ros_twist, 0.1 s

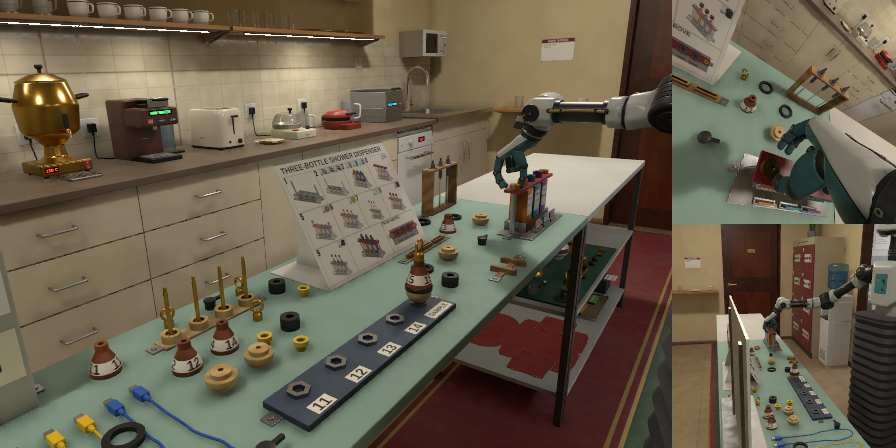R 434 -653 146, -12 6 -99, 87 -47 -14, 35, tips 11 23 124, 24 73 125, 7 73 125, -10 41 66, -21 39 60. Base. Camera 333 780 459, 39 -87 -29, -92 -40 -3

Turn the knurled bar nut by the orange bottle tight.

twist: {linear: {x: 0.054, y: 0.053, z: 0.002}, angular: {x: 0.00, y: 0.00, z: 0.00}}
gripper: {position: 0.041}
thumb: {thumb_x: 0.000, thumb_y: 0.000, thumb_z: 0.000}
index: {index_x: 0.000, index_y: 0.000, index_z: 0.000}
middle: {middle_x: 0.000, middle_y: 0.000, middle_z: 0.000}
ring: {ring_x: 0.000, ring_y: 0.000, ring_z: 0.000}
little: {little_x: 0.000, little_y: 0.000, little_z: 0.000}
cmd_vel: {linear: {x: 0.000, y: 0.000}, angular: {z: 0.00}}
